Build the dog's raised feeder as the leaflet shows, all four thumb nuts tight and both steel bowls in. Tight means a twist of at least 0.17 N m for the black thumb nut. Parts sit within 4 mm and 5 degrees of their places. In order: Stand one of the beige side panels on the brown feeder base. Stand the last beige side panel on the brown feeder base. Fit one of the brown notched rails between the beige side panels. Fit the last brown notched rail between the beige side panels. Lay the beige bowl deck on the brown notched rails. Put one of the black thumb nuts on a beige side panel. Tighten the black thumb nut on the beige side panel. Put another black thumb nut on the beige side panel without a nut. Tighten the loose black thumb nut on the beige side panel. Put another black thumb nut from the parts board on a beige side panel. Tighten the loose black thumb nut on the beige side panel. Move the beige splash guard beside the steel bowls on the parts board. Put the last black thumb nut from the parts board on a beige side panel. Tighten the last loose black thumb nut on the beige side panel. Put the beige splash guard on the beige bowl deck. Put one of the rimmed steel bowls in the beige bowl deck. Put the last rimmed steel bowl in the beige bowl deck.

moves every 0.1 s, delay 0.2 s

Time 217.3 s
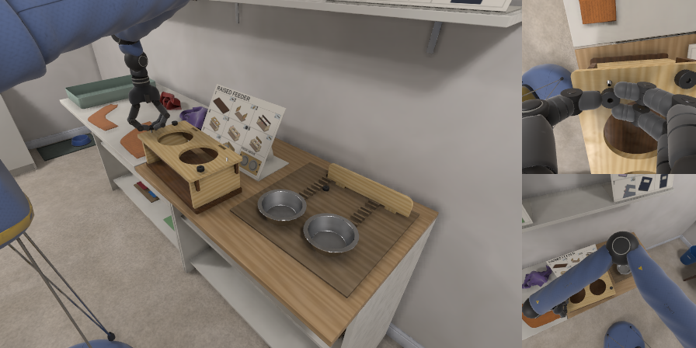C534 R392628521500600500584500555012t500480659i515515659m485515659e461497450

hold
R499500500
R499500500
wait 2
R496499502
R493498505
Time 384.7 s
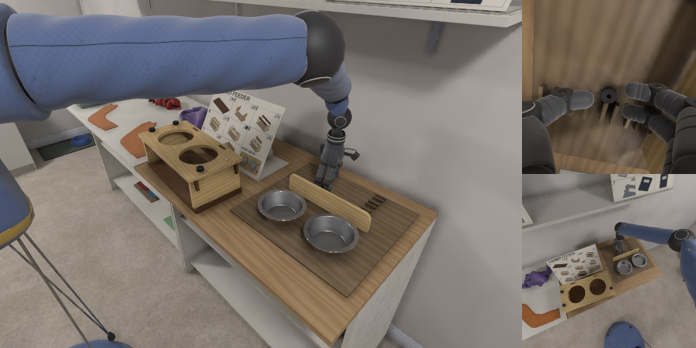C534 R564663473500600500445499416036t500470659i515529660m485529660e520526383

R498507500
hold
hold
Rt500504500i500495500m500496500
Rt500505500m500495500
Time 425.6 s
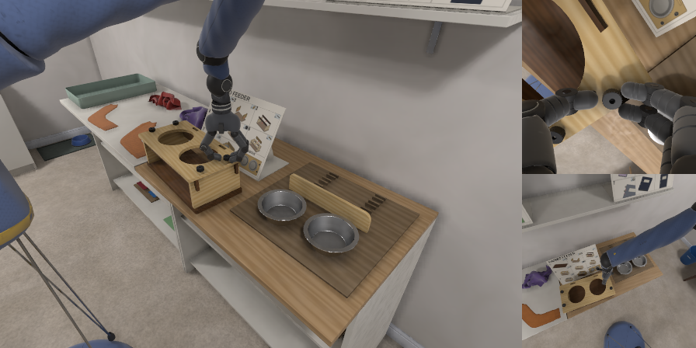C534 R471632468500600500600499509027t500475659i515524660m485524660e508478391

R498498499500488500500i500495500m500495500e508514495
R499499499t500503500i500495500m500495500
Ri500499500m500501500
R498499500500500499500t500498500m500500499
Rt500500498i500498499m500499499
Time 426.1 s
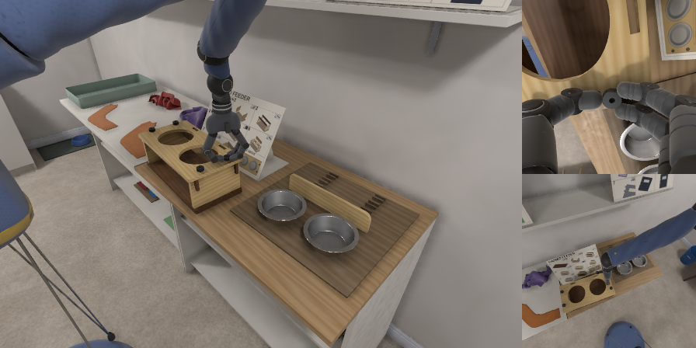C534 R472632468500600500591500541015t500481659i515518660m485518660e509479390

Rt500503497i500496498m500496498
R498499500500513500500t500505497i500495497m500495498e511520492
R498499501500532500500i500495498
R499499501500545500500i500495498m500495498
R498498501501549500500
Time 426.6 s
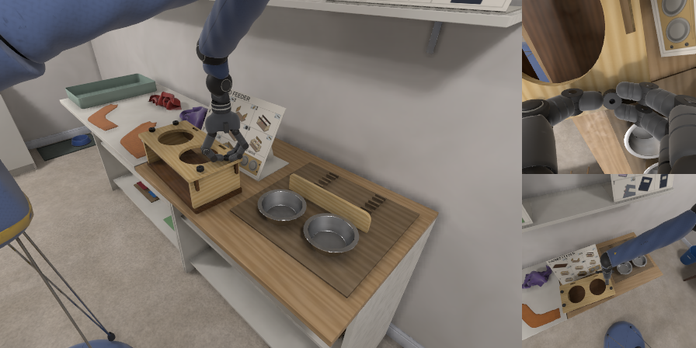C534 R471632468501600500596499529013t500482657i515518659m485518659e510481389

R498498501501549500500t500504499
R499498501500549500500i500496499
R499499501500550500500
R499499501500550500500e506514495
R500499501500550500500
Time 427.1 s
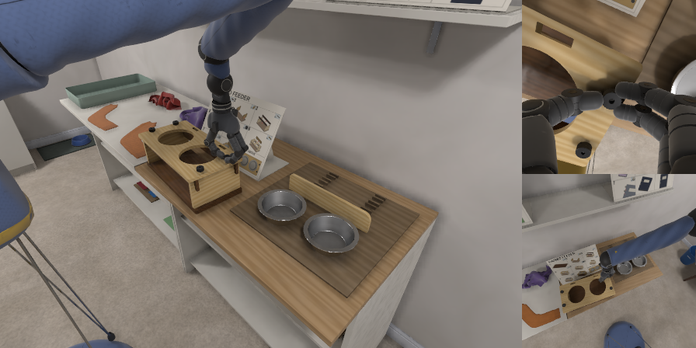C534 R472632469501600500583500444013t500482658i515517660m485517659e515491386

R500498501500551500500
R500498501501550500500e504513496
R500499500501549500500
R500499500500549500500
R501499500500549500500e504513496
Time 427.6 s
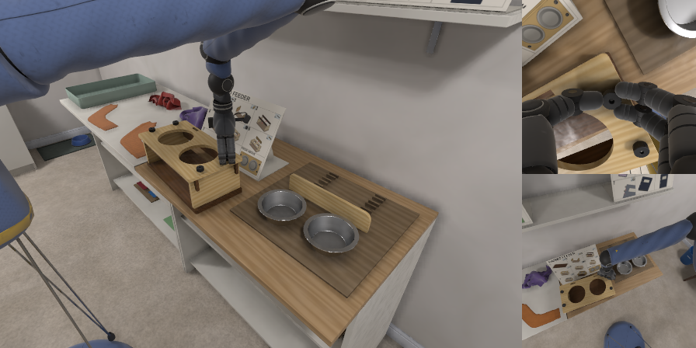C534 R472632469500600501506501400013t500482658i515517660m485517659e517497383

R500498500500548500500
R500498499500547500500e502503497
R500499499500546500500
R500498499500547500500e502505497
R500499498500549500500
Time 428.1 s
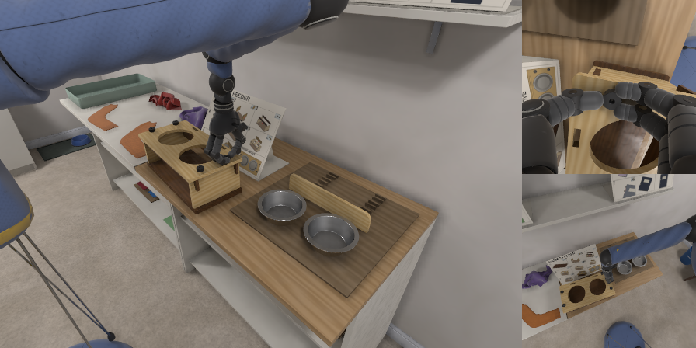C534 R473632469500600501427501432013t500482658i515517660m485517659e519502381

R499499498500549500500
R499498498500549500500e503511496
R499499498500549500500
R498498498500549500500
R498498498501549500500e503511495
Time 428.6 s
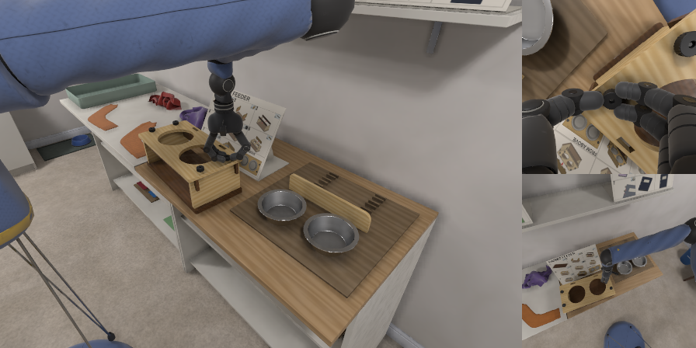C534 R473632468501600500401501514013t500482658i515517660m485517659e520506380

R498499498501549500500
R498499498500549500500
R498498499500550500500e501510499
R497498499500549500500
R497498499501549500500e501509498
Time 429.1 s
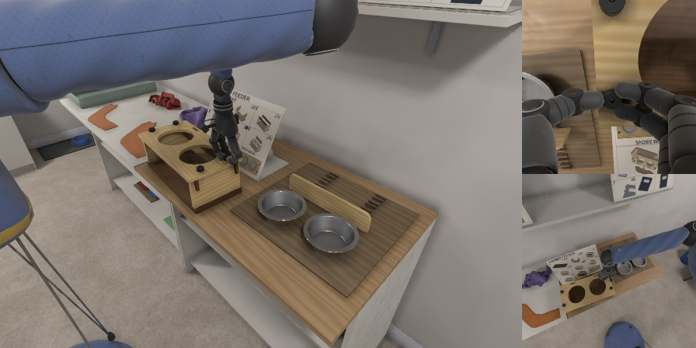C534 R473632468501600500450500586013t500482658i515517660m485517660e521512378

R497499499501549500500
R497498500501549500500
R497498500500549501500e502509497
R497499500500543501500t500503499i500498499m500497499e500504500
R498498500500530500500t500501500i500499500m500499500e500493500
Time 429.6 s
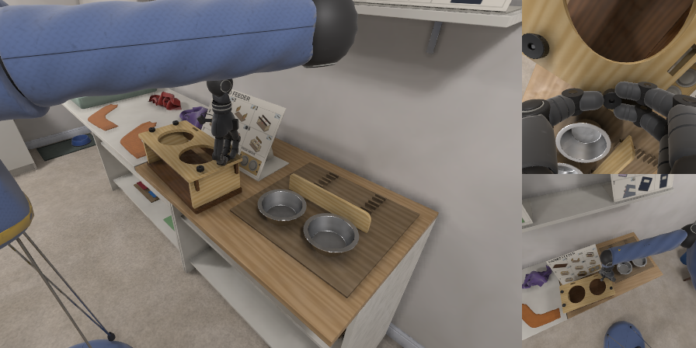C534 R472632468501600500536499593013t500482658i515517660m485517660e522516377

R498498500500516500500t500499500i500501500m500501500e498488503
R498498500500506500500t500497500i500503500m500503500
Rt500496500i500504500m500504500
R499499499t500495500i500506499m500505499
Ri500505500m500504500
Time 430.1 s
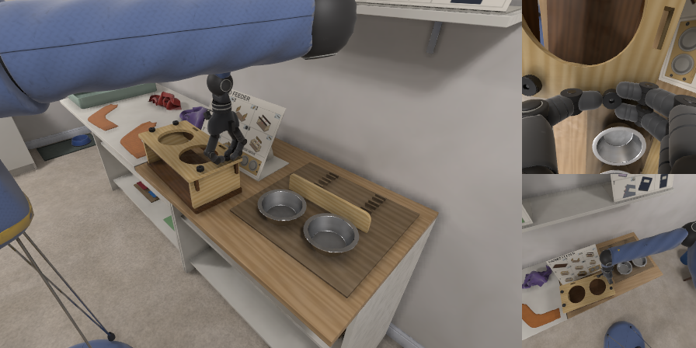C534 R472632468500600500569500572017t500480658i515519660m485519660e521513378

R499499500500497499500i500503500m500502500
R499499500500480499500
R499499499500462500500e500494499
R500498499500453500500
R500498499500451500500e499492500
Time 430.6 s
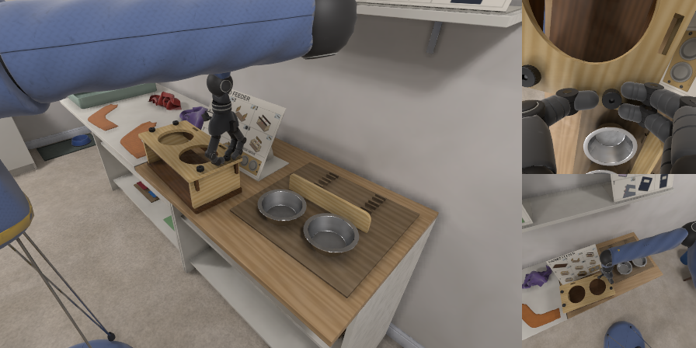C534 R472632468501600500554499584025t500476658i515524660m485523660e521513378

R500499499500451500500
R500498500500450500500e499492500
R500499500500451499500
R500498501500451499500e498489502
R500498500499451499500
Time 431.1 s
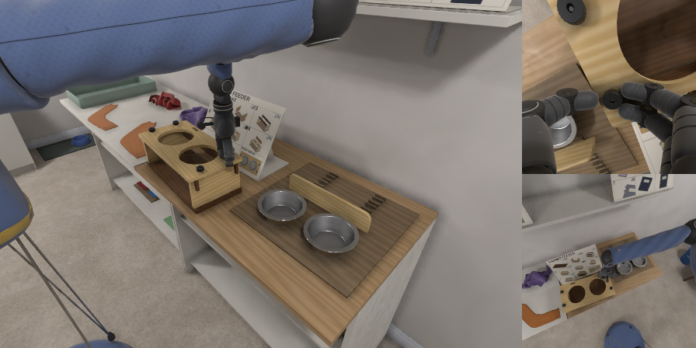C534 R473632468500600501467500594026t500476658i515524660m485523660e521508378

R500498501499451500500
R500499501499451500500e498493503
R500498502500451500500
R498498502500451500500e496489505
R498499501500451499500
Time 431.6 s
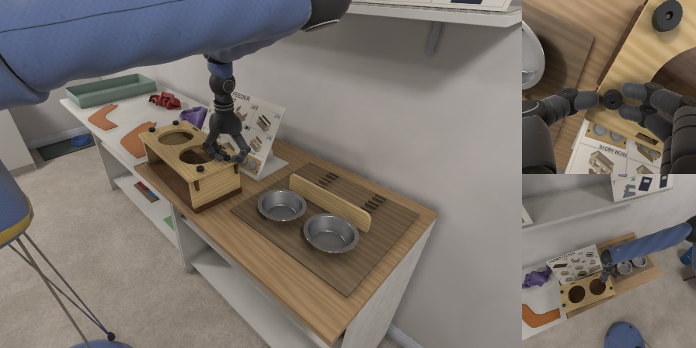C534 R474632468500600500406500533026t500476658i515524660m485523660e520503380

R498498501500451499500
R498498501500451500500e497490503
R498499501500451500500
R498498501500451500500
R497499500500451499500e495489506
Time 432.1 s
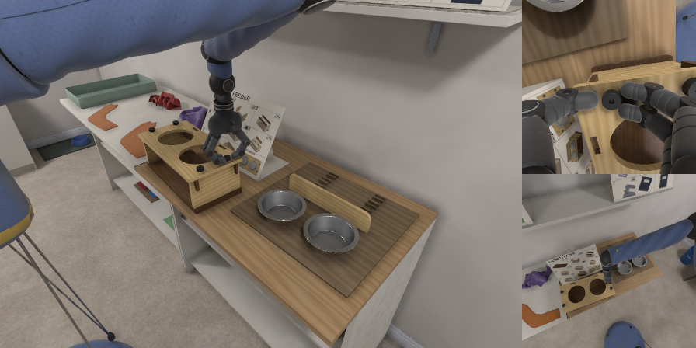C534 R473632469500600500416501446026t500476658i515524660m485523660e517497383

R497499501500450499500
R497498501500449499500
R497498500499448500500e495489505
R497498499499449500500
R497498499500449500500e494487505
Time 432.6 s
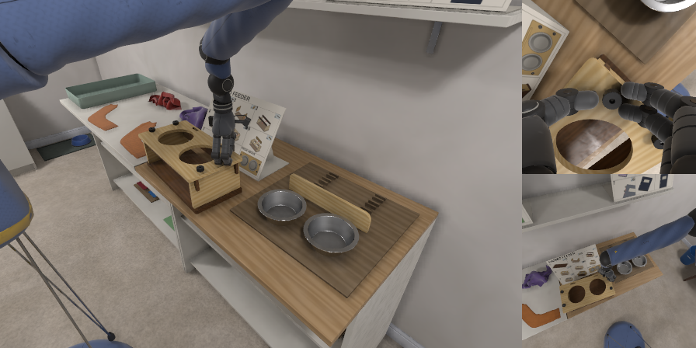C534 R472632470501600501492501400026t500476658i515524660m485523660e515491386

R497499499500449500500
R497498499500448500500
R497499498500449500500e493487505
R498499498500449500500
R498498498500449499500
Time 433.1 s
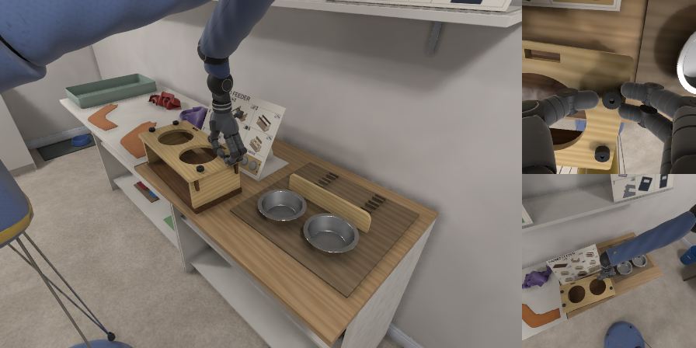C534 R472632469500600500576500435026t500476658i515524660m485523660e511483389

R498498498500449499500
R498498498500449500500e491487507
R499498498499456500500t500506500i500495500m500495500e494491505
R499498499500471500500e503505498
R499499499500485500500i500495500e509514493
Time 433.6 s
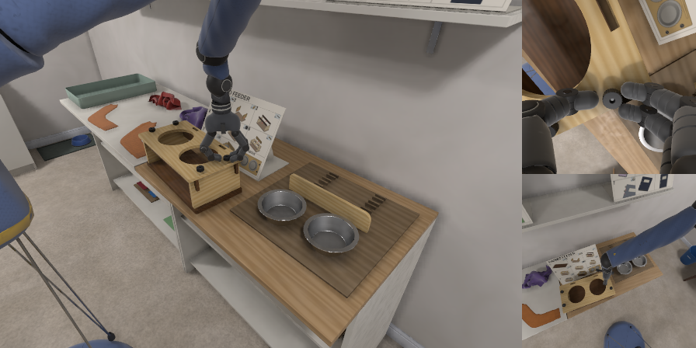C534 R471632468501600500597499522025t500476658i515524660m485523660e507475392

Rt500503500i500495500m500501500
Rt500502500i500500499m500501500
Rt500498500i500499500m500499500
R498499500t500500498i500498498m500497499
Rt500502497i500495498m500495498
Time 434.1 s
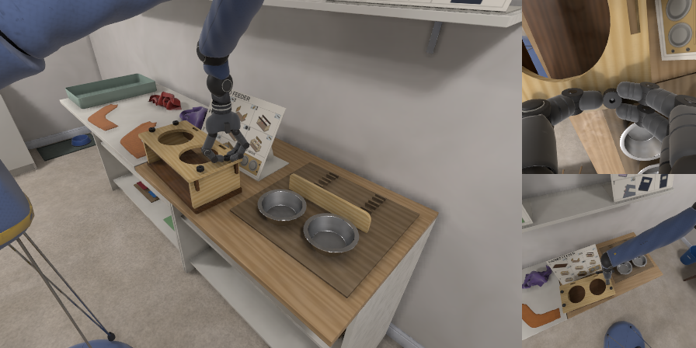C534 R472632468500600500591499541016t500482659i515519660m485520660e508477391

R499499500500502500500t500503498i500496498
R498498500500519500500t500501499i500497499m500498499e509516494
R498498501500538500500t500501500
R498498501501549500500t500502499m500498499
R498498501501551500500t500503499i500497499m500497499
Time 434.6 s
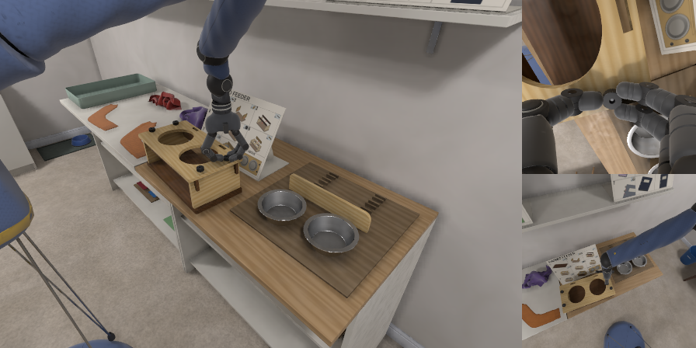C534 R471632468500600500597500524014t500481657i515518659m485518659e509479390

R499498501500552500500e507516496
R499499502500552500500
R499499502500551500500t500505498i500496498m500496499
R500498501500551500500e506515495
R500498501500552500500
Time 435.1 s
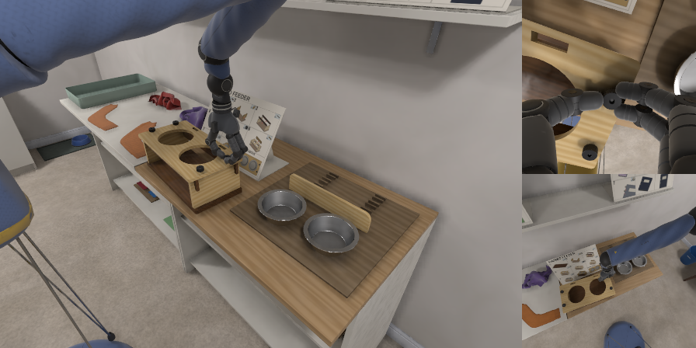C534 R472632469500600500577500436013t500482657i515517659m485518659e514488387

R500499500500552500500e505514496
R500498500500551500500m500495498
R501498500500550499500
R500499500501549499500e505513495
R500498499501549500500
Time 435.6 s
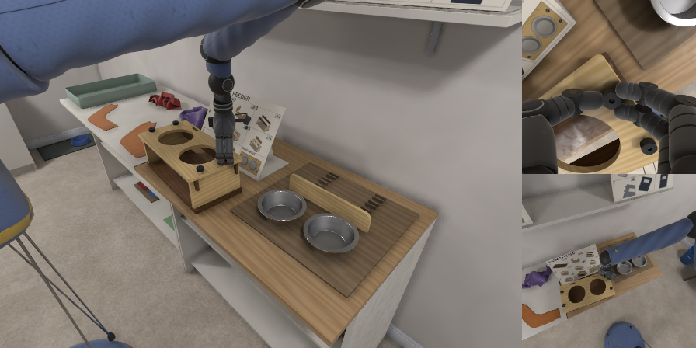C534 R472632469500600500493500400013t500482657i515517659m485517659e516495384

R500498499500549500500
R500499499500549500500e504513496
R500498499500549500500
R500498498500549500500e503511496
R499499498500550500500
